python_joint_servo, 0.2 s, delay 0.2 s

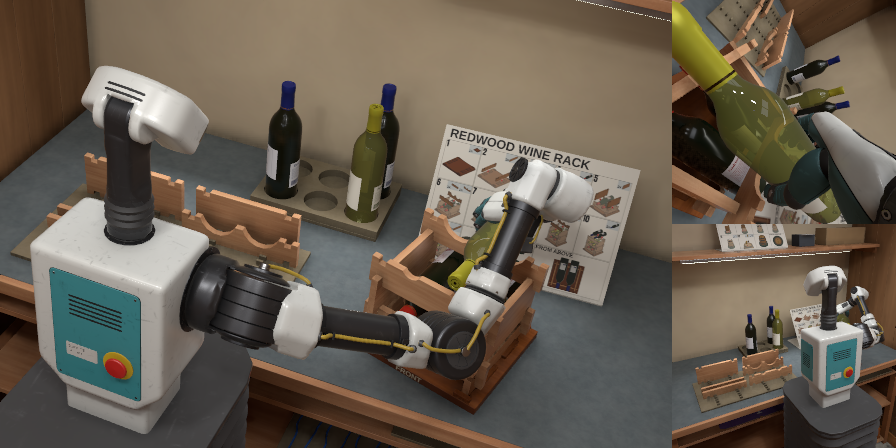R joints 51 52 83 81 -103 -74, 532 -473 258, 38 -10 -92, 26 97 0, 60, tips 15 8 124, 22 82 125, 4 85 125, -12 88 121, -27 87 109. Torso joints 326. Base. Camera -832 -539 1262, 76 22 -61, 34 -93 10
arm.servo_j([0.886, 0.910, 1.441, 1.413, -1.791, -1.289])
arm.gripper.move(0.060)
arm.move_thumb(0.015, 0.008, 0.124)
arm.move_index(0.022, 0.082, 0.125)
arm.move_middle(0.004, 0.085, 0.125)
arm.move_ring(-0.012, 0.088, 0.121)
arm.move_little(-0.027, 0.087, 0.109)
torso.move(0.326)
base.move(0.000, 0.000, 0.000)

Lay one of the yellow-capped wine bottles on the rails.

arm.servo_j([0.804, 0.917, 1.444, 1.426, -1.727, -1.319])
arm.gripper.move(0.045)
arm.move_thumb(0.014, 0.047, 0.117)
arm.move_index(0.020, 0.063, 0.122)
arm.move_middle(0.004, 0.076, 0.123)
arm.move_ring(-0.013, 0.082, 0.121)
arm.move_little(-0.027, 0.084, 0.110)
